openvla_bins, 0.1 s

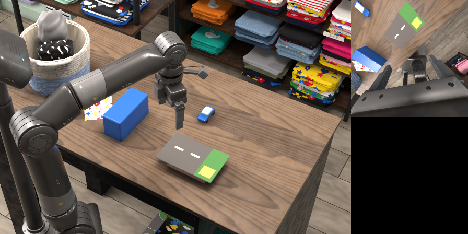R -14 -14 1656, -1 72 69, 44 63 -65, 102. Camera 1430, 1 -72 -70

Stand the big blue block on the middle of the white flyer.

122 120 143 128 121 124 236
